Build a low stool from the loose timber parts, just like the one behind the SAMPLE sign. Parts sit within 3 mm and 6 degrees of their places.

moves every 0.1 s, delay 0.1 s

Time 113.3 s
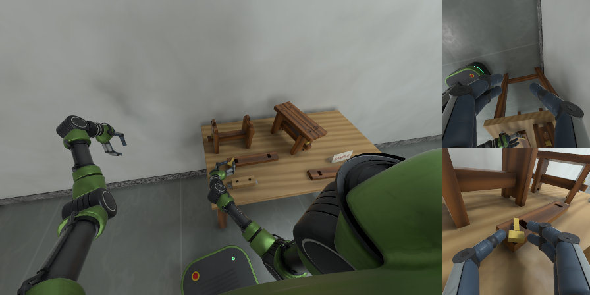C551 R508694375555529578583477450029t500477646i512523647m488523647e548660257 L366661378516599502514496599043t500531646i512471647m488469647e401621287

Rt500503498i500498499m500498499
Rt500508496i500497498m500492497
Rt500515493i500493496m500486494
Rt500517493i500490496m500484494
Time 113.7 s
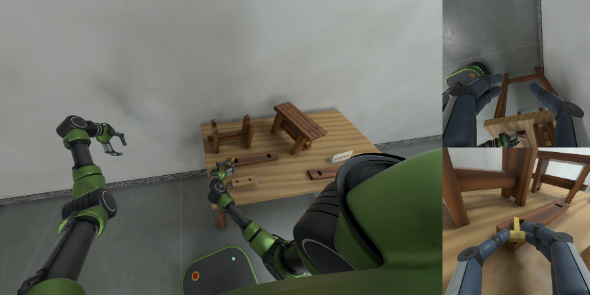C551 R509695375555529578583477450019t500482645i512515645m488521647e548660257 L366661378516599502514496599043t500531646i512471647m488469647e401621287

Rt500517493i500491497m500481493
Rt500514494m500479492
Rt500513495m500477492
R501494500
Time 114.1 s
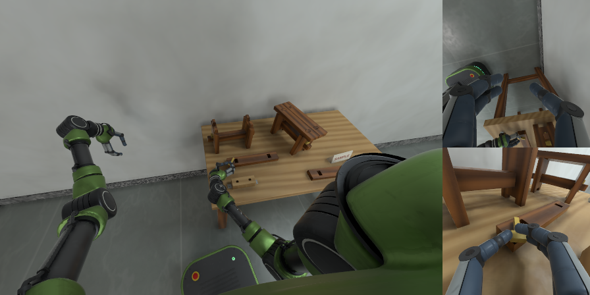C551 R509695375555529578583477450012t500485644i512506642m488523647e548660257 L366661378516599502514496599043t500531646i512471647m488469647e401621287

R501487500499500500500
R503478500498500501500
R505469502497501502500
R513460505493504506500
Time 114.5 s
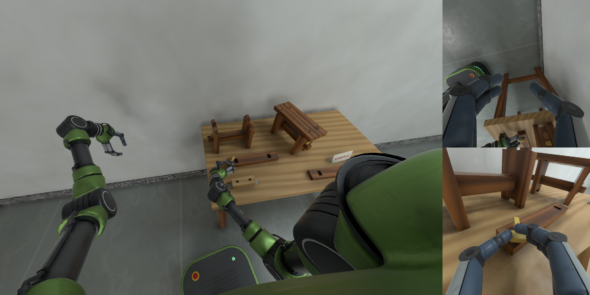C551 R509689375555531578583477450012t500485644i512505642m488523647e548660256 L366661378516599502514496599043t500531646i512471647m488469647e401621287

R521451510488508509500
R531443516482511514500
R539438521478514518500
R546435526475515522500
